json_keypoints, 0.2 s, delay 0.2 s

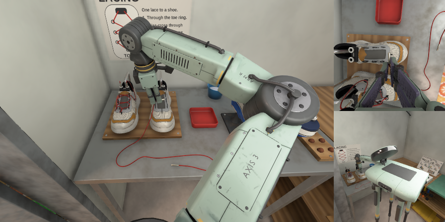R 696 -120 170, 14 -19 -97, -97 18 -17, 5. Base. Head -17 41. Camera 236 -25 517, 72 -22 -66, -29 -96 0
{"arm": {"points": [680.1, -97.4, 287.0, 708.3, -122.3, 172.4, 684.5, -117.9, 168.2]}, "base": [0.0, 0.0, 0.000], "head": [-0.299, 0.722]}

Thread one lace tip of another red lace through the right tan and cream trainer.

{"arm": {"points": [679.4, -70.3, 227.8, 713.1, -104.0, 117.3, 694.0, -101.0, 112.3]}, "base": [-0.1, 0.0, 0.000]}
